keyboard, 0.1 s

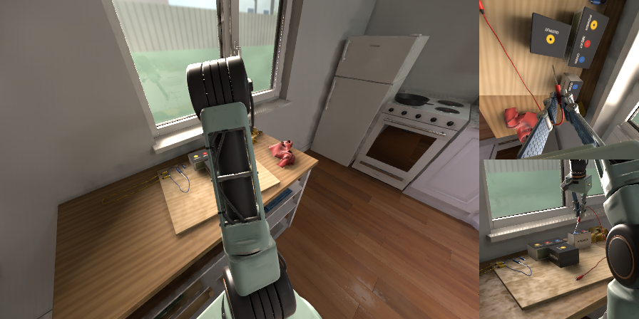R -44 416 733, 3 91 41, -84 -19 50, 12. Base. Camera 639, 0 62 79, 100 0 0

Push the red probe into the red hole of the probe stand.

> d3 r5 w16 i3 q1 l2 x11
